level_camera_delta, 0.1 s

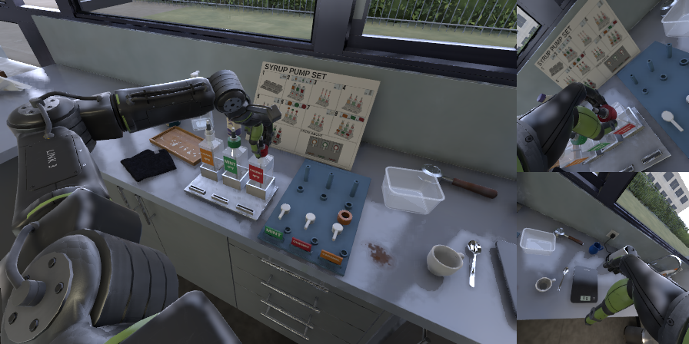R 492 206 208, 0 100 0, 74 0 67, 96, tips 15 -12 123, 21 106 124, 4 106 125, -13 107 122, -28 104 102. L 4 407 567, -1 100 0, -54 0 -84, 27, tips 26 -25 124, 22 -69 126, 5 -64 124, -11 -43 56, -22 -42 51. Base. Head 48 41. Camera 577, 0 66 75, 100 0 0

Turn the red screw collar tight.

R500500500500500500500 L501500499500476500485t489472490i499520494m500510496r500500500l501501500 B500500500
